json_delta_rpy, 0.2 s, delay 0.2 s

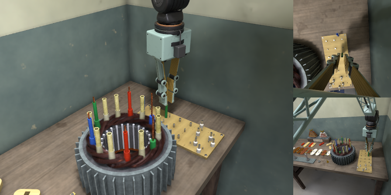R 879 -314 99, 0 0 -100, -26 -97 0, 19. Camera 467 335 565, 52 -67 -52, -79 -61 -1

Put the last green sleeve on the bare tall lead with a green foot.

{"arm": {"position": {"x": -0.3, "y": 0.0, "z": -10.9}}}
